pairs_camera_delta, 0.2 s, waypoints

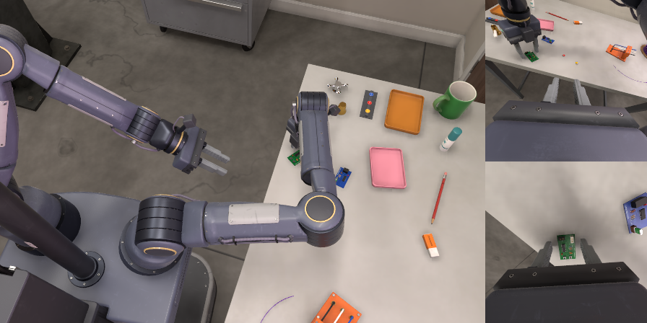R 175 -29 1203, 1 49 87, 59 70 -41, 56. L -50 9 1037, 82 43 38, -16 81 -56, 28. Camera 1055, -1 -49 -87

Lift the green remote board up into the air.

R: position x=+1 y=+4 z=+6 rotation rx=+0.4 ry=-0.2 rz=+0.1 grip=-4 | L: position x=+0 y=+0 z=+0
